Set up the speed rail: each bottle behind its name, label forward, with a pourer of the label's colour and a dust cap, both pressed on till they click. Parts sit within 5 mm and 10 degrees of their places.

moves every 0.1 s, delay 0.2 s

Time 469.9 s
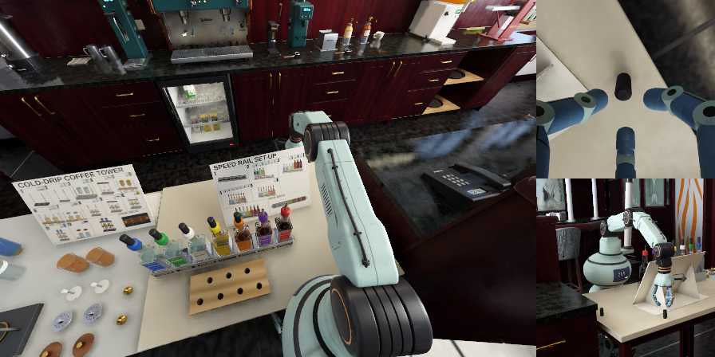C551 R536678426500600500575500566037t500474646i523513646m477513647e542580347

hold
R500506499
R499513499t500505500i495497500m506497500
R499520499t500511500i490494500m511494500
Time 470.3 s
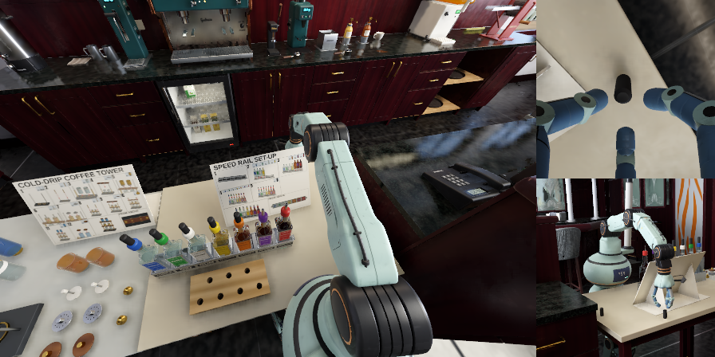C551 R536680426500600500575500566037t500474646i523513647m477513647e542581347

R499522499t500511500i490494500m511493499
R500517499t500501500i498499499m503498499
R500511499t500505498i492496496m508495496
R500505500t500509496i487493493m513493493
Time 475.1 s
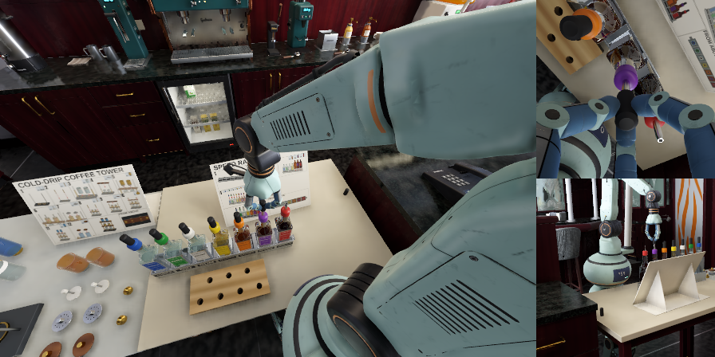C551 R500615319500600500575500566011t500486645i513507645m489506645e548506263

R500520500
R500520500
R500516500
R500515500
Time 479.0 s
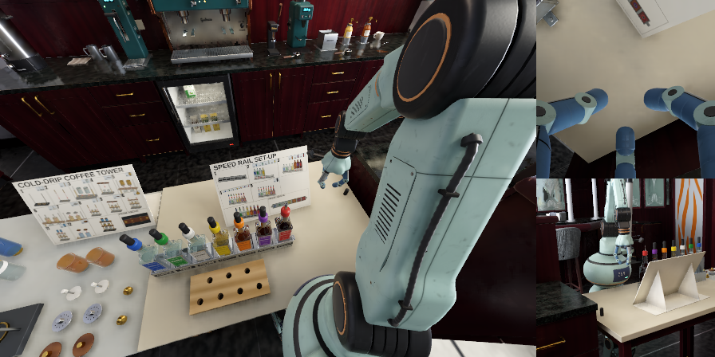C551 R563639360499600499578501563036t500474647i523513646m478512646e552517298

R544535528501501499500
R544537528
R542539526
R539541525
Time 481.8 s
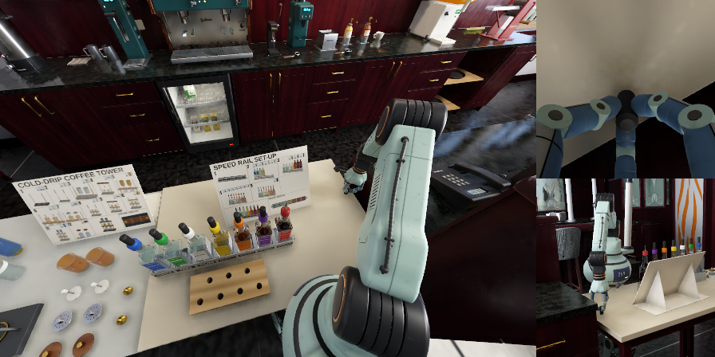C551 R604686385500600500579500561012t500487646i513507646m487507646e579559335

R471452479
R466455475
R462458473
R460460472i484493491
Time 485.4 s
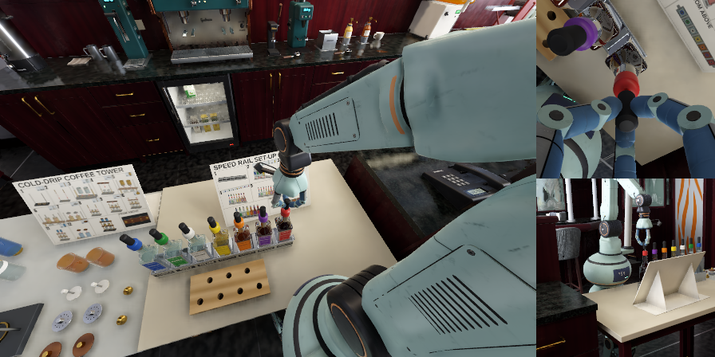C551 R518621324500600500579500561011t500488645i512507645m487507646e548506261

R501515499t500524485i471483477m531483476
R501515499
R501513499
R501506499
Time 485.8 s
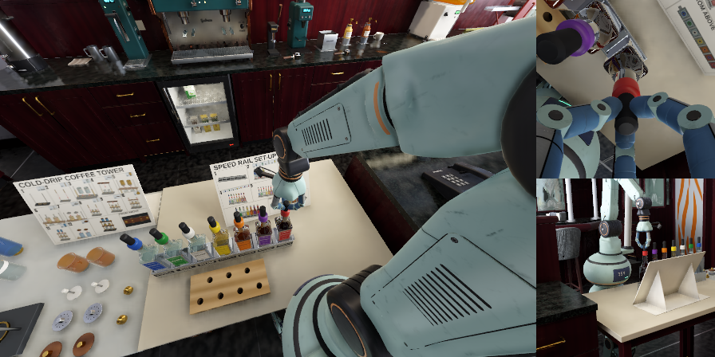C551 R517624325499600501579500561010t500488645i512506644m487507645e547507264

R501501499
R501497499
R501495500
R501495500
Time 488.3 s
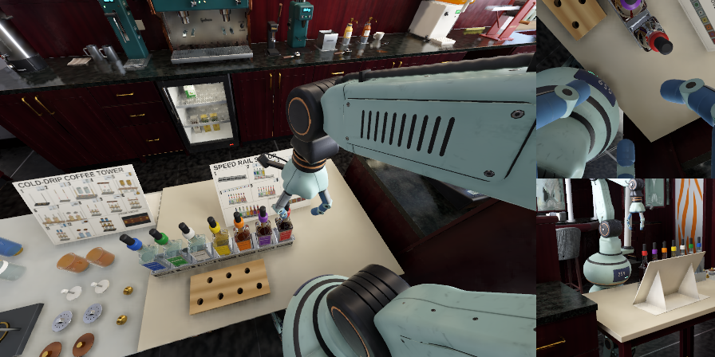C551 R522596308500600501579500561069t500457647i537521647m463521647e563509235

hold
hold
hold
hold
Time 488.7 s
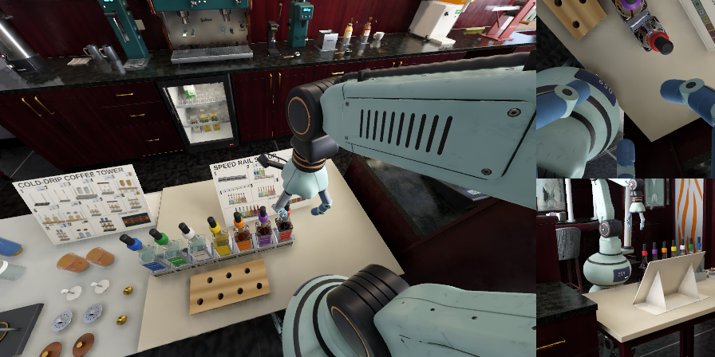C551 R522596308500600500579500561069t500457647i537521647m463521647e563509235

hold
hold
hold
hold
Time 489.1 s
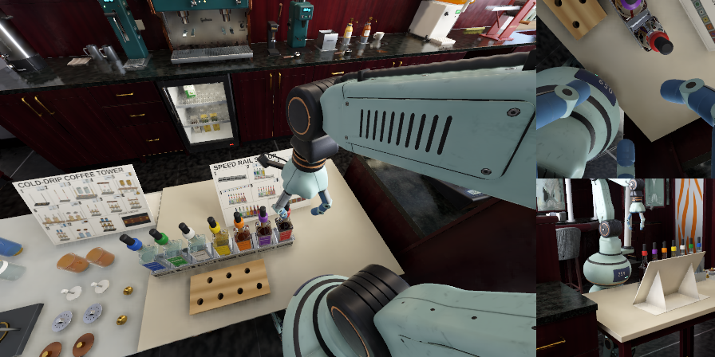C551 R522596308500600500579500561069t500457647i537521647m463521647e563509235

done
